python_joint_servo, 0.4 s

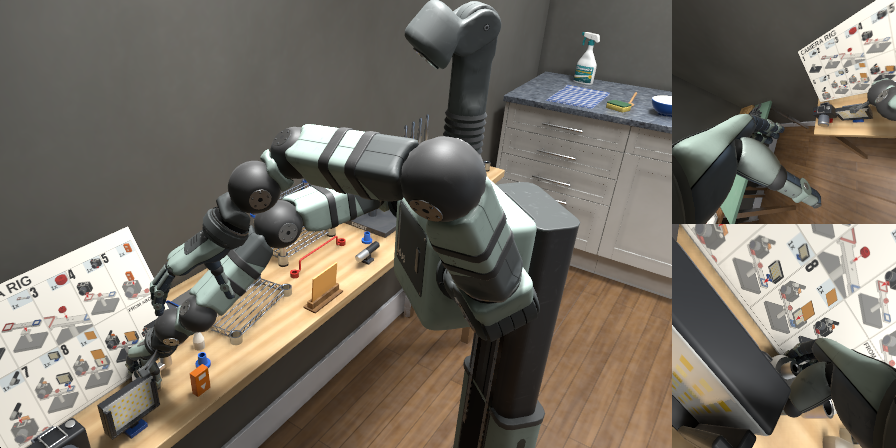R joints 91 -18 3 47 38 -19 41, 649 -140 26, 1 0 -100, 72 -70 1, 49, tips 13 9 105, 18 70 105, 3 71 105, -10 67 103. L joints 154 22 53 106 58 -16 -9, 505 118 405, 0 0 -100, -100 0 0, 81, tips 13 10 103, 18 -89 104, 3 -89 105, -11 -90 102. Torso joints 837. Base. Camera 450 835 914, -19 -85 -49, -98 21 1
right.servo_j([1.587, -0.321, 0.061, 0.812, 0.660, -0.334, 0.721])
right.gripper.move(0.049)
right.move_thumb(0.013, 0.009, 0.105)
right.move_index(0.018, 0.070, 0.105)
right.move_middle(0.003, 0.071, 0.105)
right.move_ring(-0.010, 0.067, 0.103)
left.servo_j([2.683, 0.384, 0.922, 1.856, 1.015, -0.288, -0.161])
left.gripper.move(0.081)
left.move_thumb(0.013, 0.010, 0.103)
left.move_index(0.018, -0.089, 0.104)
left.move_middle(0.003, -0.089, 0.105)
left.move_ring(-0.011, -0.090, 0.102)
torso.move(0.837)
base.move(0.000, 0.000, 0.000)

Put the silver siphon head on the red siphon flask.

right.servo_j([1.656, -0.316, 0.088, 0.883, 0.665, -0.327, 0.721])
right.gripper.move(0.034)
right.move_thumb(0.016, 0.050, 0.092)
right.move_index(0.017, 0.043, 0.099)
right.move_middle(0.004, 0.055, 0.102)
right.move_ring(-0.010, 0.059, 0.102)
left.servo_j([2.685, 0.386, 0.922, 1.858, 1.015, -0.287, -0.159])
